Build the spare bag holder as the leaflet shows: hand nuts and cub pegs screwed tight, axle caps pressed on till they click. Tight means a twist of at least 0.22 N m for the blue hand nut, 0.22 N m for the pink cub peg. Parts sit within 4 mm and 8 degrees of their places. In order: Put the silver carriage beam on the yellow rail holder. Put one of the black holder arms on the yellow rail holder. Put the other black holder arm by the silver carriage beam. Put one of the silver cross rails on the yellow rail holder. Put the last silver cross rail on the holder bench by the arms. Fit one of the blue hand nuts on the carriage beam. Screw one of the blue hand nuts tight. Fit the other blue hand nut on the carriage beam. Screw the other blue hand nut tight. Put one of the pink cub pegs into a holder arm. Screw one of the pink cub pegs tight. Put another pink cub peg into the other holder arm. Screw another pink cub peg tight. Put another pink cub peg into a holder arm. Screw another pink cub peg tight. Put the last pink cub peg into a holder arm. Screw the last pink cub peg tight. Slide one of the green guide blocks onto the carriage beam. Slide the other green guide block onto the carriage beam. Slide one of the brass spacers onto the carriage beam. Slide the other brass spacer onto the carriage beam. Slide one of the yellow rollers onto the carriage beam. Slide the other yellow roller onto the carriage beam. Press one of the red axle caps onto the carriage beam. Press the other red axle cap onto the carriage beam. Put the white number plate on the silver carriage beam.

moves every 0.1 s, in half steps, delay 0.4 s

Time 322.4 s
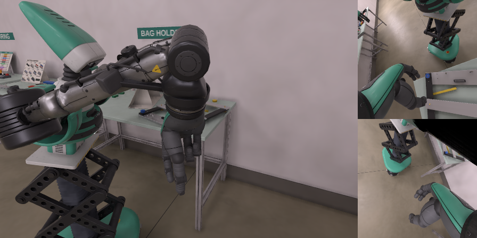C523 R499562324508594466482535592044t515517624i524576625m506577626r490540566l478539560e429537337 L501562541506596527521472594054t515488624i524419625m506419625r490460566l478461559e429531563

L497498556480428490500
L497500556486428490500
L497498554492428492500
L497498554496430494500
L497498552498430498500
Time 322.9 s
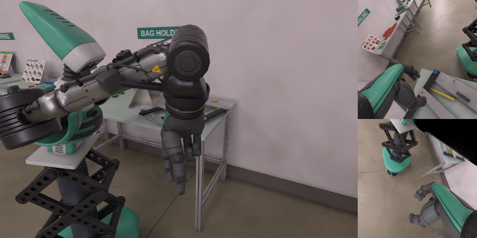C523 R499562324508594466482535592044t515517624i524576625m506577626r490540566l478539560e429537337 L501561556497600506454494589054t515488624i524419625m506419625r490460566l478461559e414540574

L497498552500428500500
L497498552502428500500
L497498554502428500500
L497500554500428500500
L497500552500428500500
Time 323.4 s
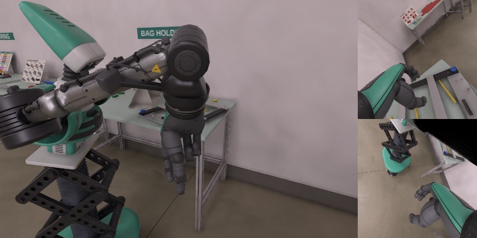C523 R499562324508594466482535592044t515517624i524576625m506577626r490540566l478539560e429537337 L501561569501600499413501550054t515488624i524419625m506419625r490460566l478461559e405547578

L497500552502428500500
L499500552502430500500
L499500550502430502500
L499500550500428502500
L497498552500428502500
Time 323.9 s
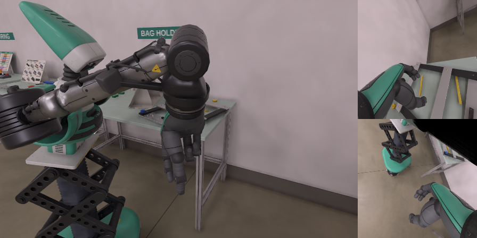C523 R499562324508594466482535592044t515517624i524576625m506577626r490540566l478539560e429537337 L500561583501600500401501488054t515488624i524419625m506419625r490460566l478461559e400552579

L497500552502428500500
L499502552502428502500
L499506552502428502500
L499510550500428502500
L499526550500428502500
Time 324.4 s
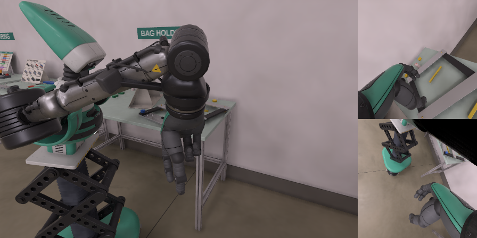C523 R499562324508594466482535592044t515517624i524576625m506577626r490540566l478539560e429537337 L500561596501600500427500432054t515488624i524419625m506419625r490460566l478461559e403549579

L499542550500428502500
L499570546502436500500
L499592540502446500500
L497606530502462500500e526520495
L500610518500476500500e516522498
